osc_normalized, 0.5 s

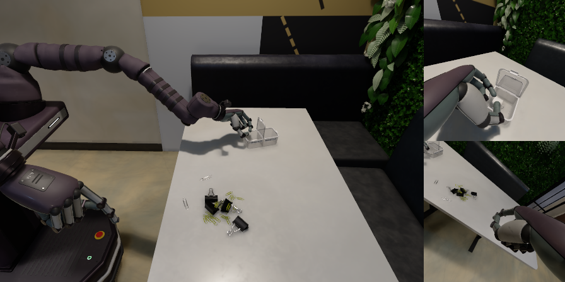R 540 -400 216, 0 0 -100, 100 0 0, 0, tips 35 89 106, 29 118 141, 6 32 67, -9 29 61, -21 30 56. L 938 185 44, 63 -29 -72, -44 -90 -3, 4, tips 17 -26 122, 17 -54 123, 7 -36 72, -9 -34 63, -22 -34 57. Camera 827 -711 634, -4 82 -57, 100 4 -1

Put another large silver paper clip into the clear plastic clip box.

[0.000, 0.000, 0.000, 0.000, 0.000, 0.000, 1.00, 0.000, 0.000, 0.000, 0.000, 0.000, 0.000, 0.000, 0.000, 0.000, 0.000, 0.000, 0.000, 0.000, 0.000, 0.000, 0.000, 0.000, 0.000, 0.000, 0.000, 0.000, 0.85, 0.000, 0.000, 0.000, 0.000, -0.018, -0.003, 0.000, 0.006, 0.051, 0.000, 0.008, 0.041, 0.000, 0.013, 0.034]
